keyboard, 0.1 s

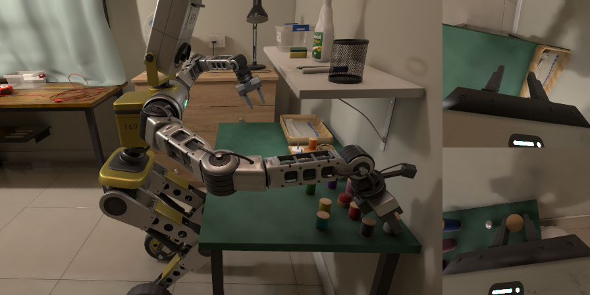R 398 467 554, 57 82 2, 4 0 -100, 29. L 158 382 1306, 42 91 -3, 90 -42 -6, 49. Base. Camera 1212, -1 42 91, 100 3 0

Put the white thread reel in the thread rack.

R> r8 x29
